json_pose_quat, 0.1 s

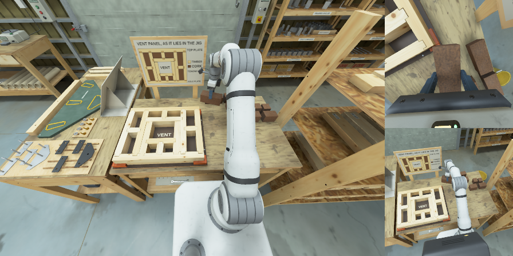R 709 -9 174, 1 -1 -100, 93 -37 1, 56. Base. Head -2 52. Camera -2 148 718, 62 -2 -79, -4 -100 0
{"arm": {"position": [0.709, -0.009, 0.174], "rotation": [0.005, 0.828, 0.561, 0.001], "gripper": 0.056}, "base": [0.000, 0.000, 0.000], "head": [-0.037, 0.907]}

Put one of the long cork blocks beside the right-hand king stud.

{"arm": {"position": [0.676, 0.031, 0.175], "rotation": [-0.001, 0.907, 0.421, -0.001], "gripper": 0.045}, "head": [-0.036, 0.905]}
